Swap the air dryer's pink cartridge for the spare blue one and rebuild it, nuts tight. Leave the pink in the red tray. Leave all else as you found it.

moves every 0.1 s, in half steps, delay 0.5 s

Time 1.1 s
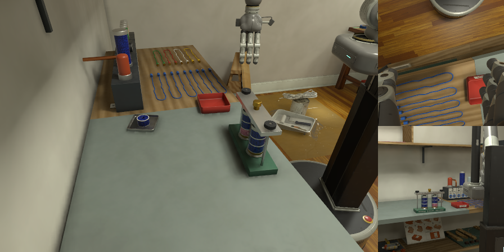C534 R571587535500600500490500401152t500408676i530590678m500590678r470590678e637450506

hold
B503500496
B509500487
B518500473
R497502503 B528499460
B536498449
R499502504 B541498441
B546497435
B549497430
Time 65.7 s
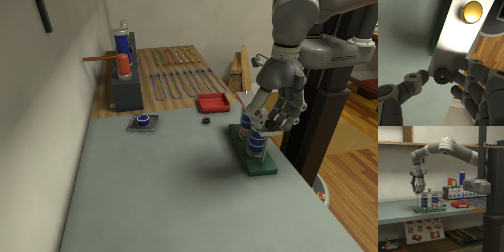C534 R557587387500600500593500536042t500466675i530531678m500532678r470531678e648502423

R498500501500480500500r500489500
R500500500500464500500t500500499i500501500m500500499r500501500
R498500501500434500500t500501498i500503499m500499498r500503499
R498500501500404500500t500506497i500500498m500496497r500500498
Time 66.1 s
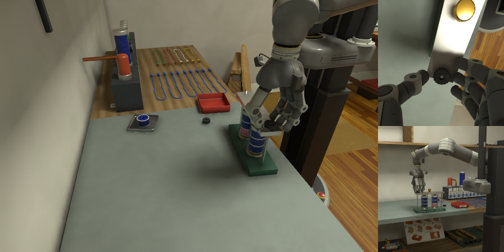C534 R557587387500600500595500532042t500466675i530531678m500532678r470531678e648503423

R500498500500392500500t500511497i500496499m500493498r500495498
R500498500500392500500t500509497r500496499
R502498499500390500500t500509497i500495499m500491498r500495499e473450524
R502498501500390500500i500496499m500490498r500496499
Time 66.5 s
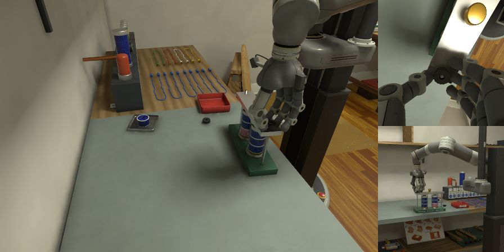C534 R558588387500600500586500552030t500473675i530524678m500527678r470524678e647501424

R502498501500390500500t500509498m500489498
R501498502500392500500i500498500r500498500
R501498502498392501500t500510497i500498500r500498500
R501500504498390501500i500498500m500489497r500498500e466462526
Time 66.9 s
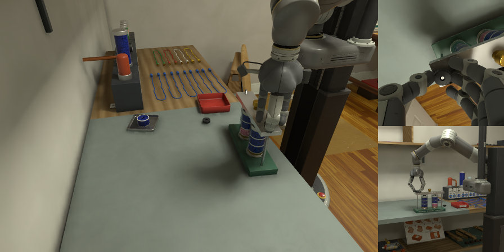C534 R557588386501600500521500598026t500477673i530522676m500527677r470521676e641488429

R499500504500390500500t500511497i500498500m500488497r500498500
R499500504500392500500
R497500505500392500500
R497500503500392500500i500499500m500487497r500499500
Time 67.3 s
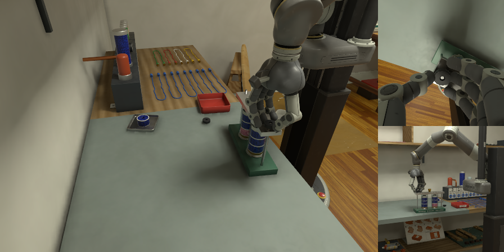C534 R558587386500600500441500581025t500477674i530518676m500526678r470517675e634478434

R497500503500392500500t500512496e462482521
R495500503500392500500i500499500r500499500
R494500502500392500500r500499500
R494502502500390500500
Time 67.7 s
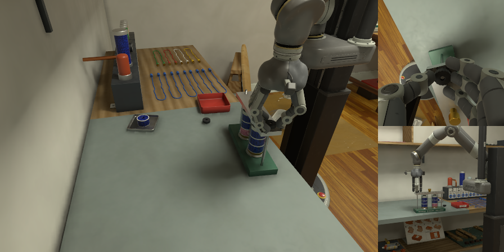C534 R559587387500600500400500509025t500478674i530516676m500526678r470515675e626470440

R494502500500392500500e465492516
R494500500500392500500
R494500500500390500500
R495502497500390500500
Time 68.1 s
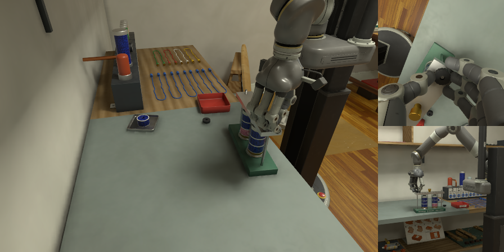C534 R558587387500600500426500432025t500478675i530515676m500526679r470514675e618465446

R495502497500392500500e470498510
R495502497500392500500
R497502495500392500500t500512496i500499500m500486496r500499500
R497502495502392499500
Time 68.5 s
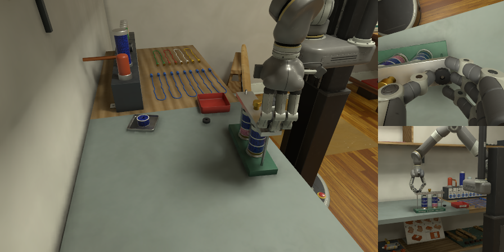C534 R558587388500600500501500400025t500478675i530515676m500526679r470514675e610462451

R499502496502390499500e473504509
R499502496500398500500
R501502498500438500500
R501502498
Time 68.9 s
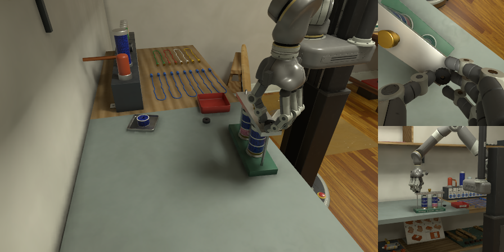C534 R557587388500600500575500434025t500478675i530515676m500526679r470514675e603461455

hold
hold
R500500500500500500500
hold
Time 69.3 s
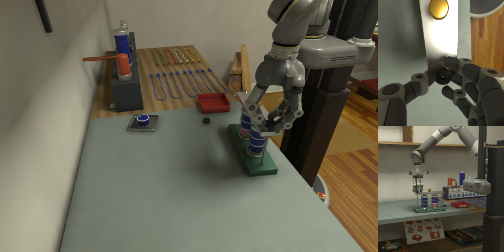C534 R557587387500600500600500505025t500479675i530514675m500527679r470513675e596461458

hold
hold
R500500500500500500500
hold
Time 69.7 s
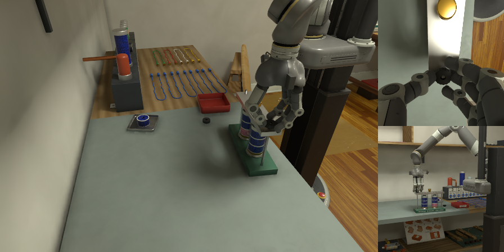C534 R557587387500600500600500509025t500479675i530514675m500527679r470513675e596461458

hold
Rt500510496m500484495
Rt500509497m500484496
R502502499500504500500t500504498m500492498
R502502499499506498500t500499500m500501500
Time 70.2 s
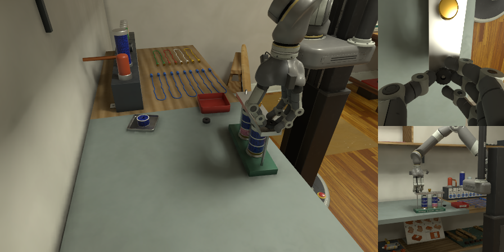C534 R557587387499600500599501511025t500479675i530514675m500527679r470513675e596460458

R504502499501514498500t500499500i500502500m500502500r500502500
R504504499502524499500t500498500i500503500m500503500r500503500
R502504501500550500500t500497500i500505500m500504500r500505500
R503502503500584500500t500491500i500512501m500507499r500513501
R501500502500604500500t500489500i500513502m500503499r500513502
R500500500500610500500i500510502m500499499r500511502e533502483
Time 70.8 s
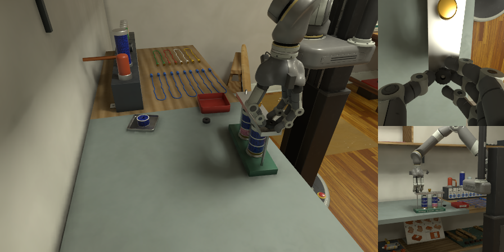C534 R557587387500600500600500508027t500477675i530514675m500528679r470513675e595460458

R501500502500610500500t500496500i500506501
R502500501500610500500t500500501i500503501r500503501
R501500502500610500500r500502501
R500500500500610500500e534508480
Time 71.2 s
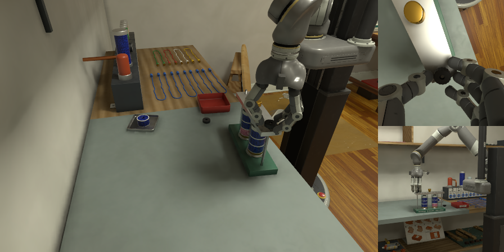C534 R557587387500600500592500461039t500472675i530523676m500534679r470522676e598461457

R500500500500610500500r500501500
R502498499500608500500
R501498502500608500500e536512480
R500500500500610500500
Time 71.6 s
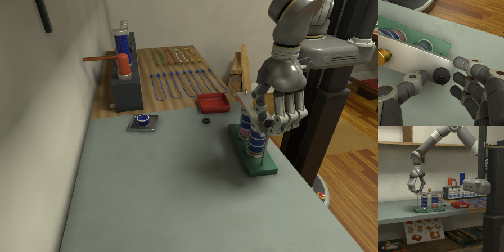C534 R557587387500600500532500405043t500466676i530531678m500532678r470530678e605461453

R502502499500610500500
R502500499500610500500
R500500500500610500500e541520475
R500500500500610500500
